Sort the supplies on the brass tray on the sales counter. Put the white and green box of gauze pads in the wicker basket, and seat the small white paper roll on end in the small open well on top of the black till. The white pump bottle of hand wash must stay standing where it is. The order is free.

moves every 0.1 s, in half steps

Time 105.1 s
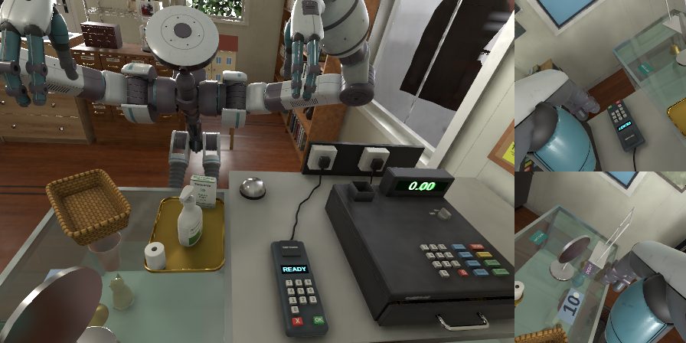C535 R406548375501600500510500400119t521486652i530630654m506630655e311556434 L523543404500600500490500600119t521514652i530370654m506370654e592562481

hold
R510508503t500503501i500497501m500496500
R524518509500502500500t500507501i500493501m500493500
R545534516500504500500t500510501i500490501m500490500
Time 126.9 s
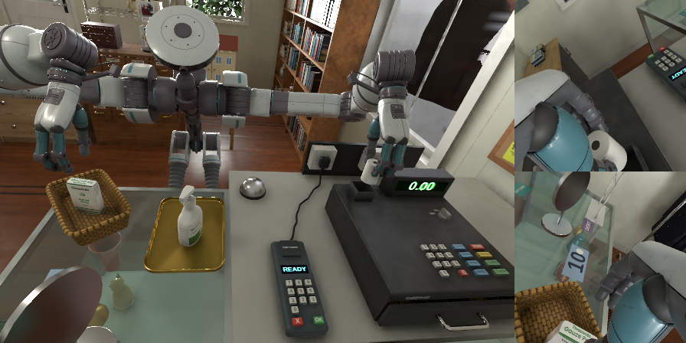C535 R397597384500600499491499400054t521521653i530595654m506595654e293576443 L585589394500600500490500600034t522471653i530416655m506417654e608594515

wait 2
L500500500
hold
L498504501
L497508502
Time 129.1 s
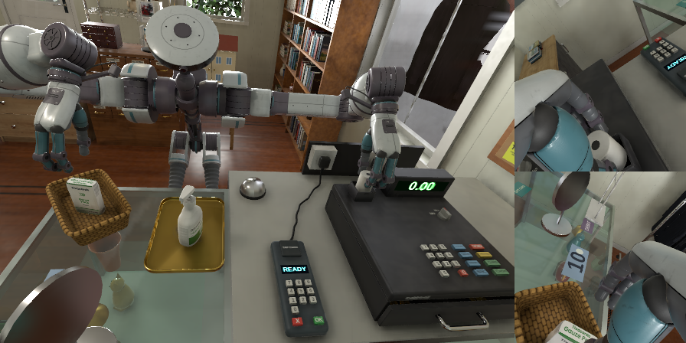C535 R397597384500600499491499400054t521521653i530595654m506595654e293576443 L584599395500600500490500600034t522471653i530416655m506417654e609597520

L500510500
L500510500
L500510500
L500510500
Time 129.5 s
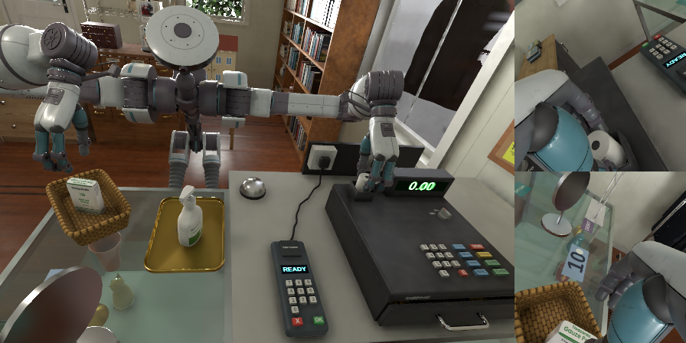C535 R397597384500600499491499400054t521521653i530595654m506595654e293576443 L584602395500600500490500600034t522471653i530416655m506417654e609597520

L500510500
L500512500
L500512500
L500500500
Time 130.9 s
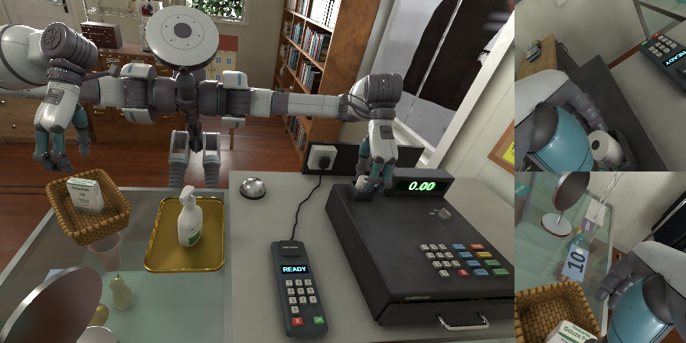C535 R397597384500600499491499400054t521521653i530595654m506595654e293576443 L584603395500600500490500600037t523472653i530414655m505417654e609598521

Lt500501500i500499500m500498500
Lt500499500i500501500m500499500
L500492500t500503500i500497500m500495500
L500480500t500507500i500492500m501490500
L500462500t499511500i500489500m501488500
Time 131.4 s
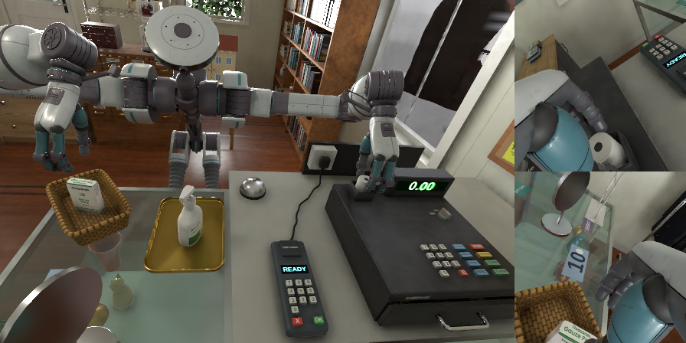C535 R397597384500600499491499400054t521521653i530595654m506595654e293576443 L584601395500600500490500600048t523477653i530409655m505409654e609597520

L500446500t499507500
L500430500t499502500
L500422500i500499500m500499500
L499422498
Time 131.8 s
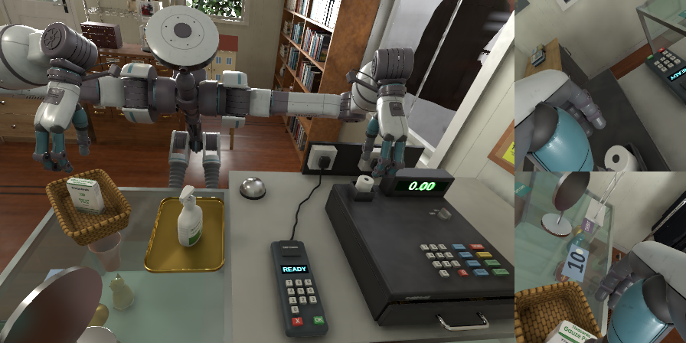C535 R397597384500600499491499400054t521521653i530595654m506595654e293576443 L584586395500600500490500600058t522481653i530403655m506403654e608594514

L500430500
L498442501e494478472
L500454500e494478479
L500470500
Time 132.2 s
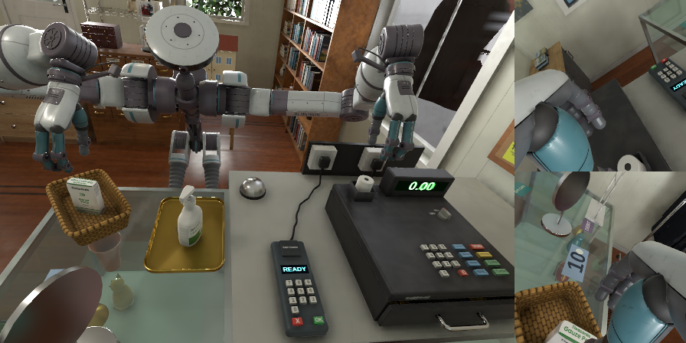C535 R397597384500600499491499400054t521521653i530595654m506595654e293576443 L584575395500600500490500600058t522481653i530403655m506403654e607590508

L500486500
hold
hold
hold
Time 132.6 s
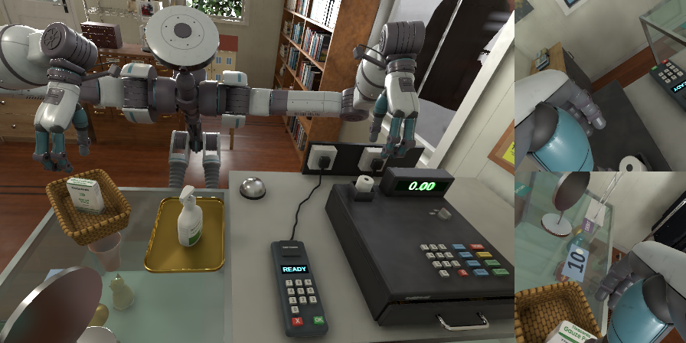C535 R397597384500600499491499400054t521521653i530595654m506595654e293576443 L584573395500600500490500600058t522481653i530403655m506403654e607589507

hold
hold
hold
hold
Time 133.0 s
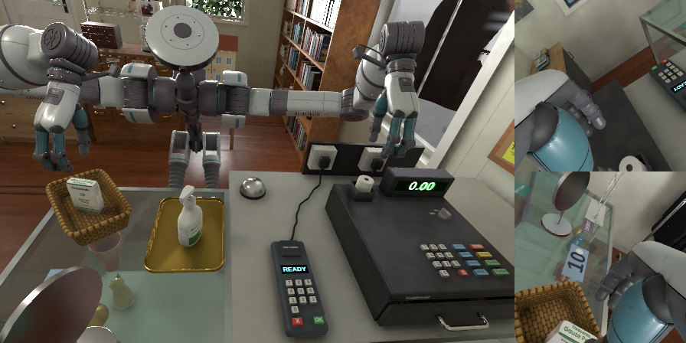C535 R397597384500600499491499400054t521521653i530595654m506595654e293576443 L584573395500600500490500600058t522481653i530403655m506403654e607589507

hold
hold
hold
hold
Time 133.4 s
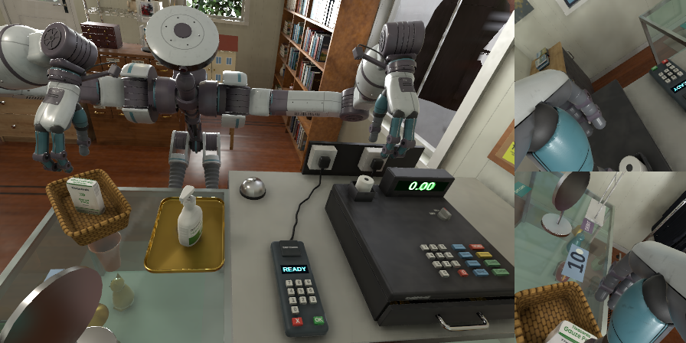C535 R397597384500600499491499400054t521521653i530595654m506595654e293576443 L584573395500600500490500600058t522481653i530403655m506403654e607589507

done
